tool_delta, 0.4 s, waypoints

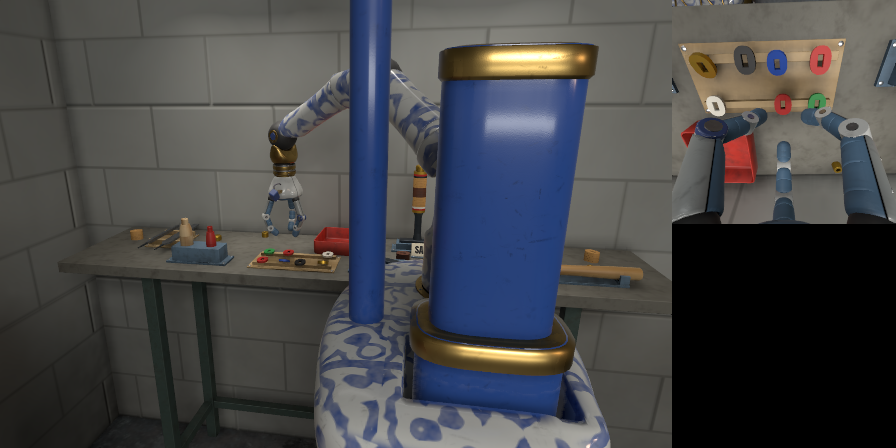R -134 350 1145, 1 100 1, -75 0 66, 45, tips 0 -30 147, 26 16 146, -27 15 147. Base. Camera 431, 0 28 96, 100 1 0

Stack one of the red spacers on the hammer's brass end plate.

R500501512499500500499t500500500i499499500m500500500 B500500500
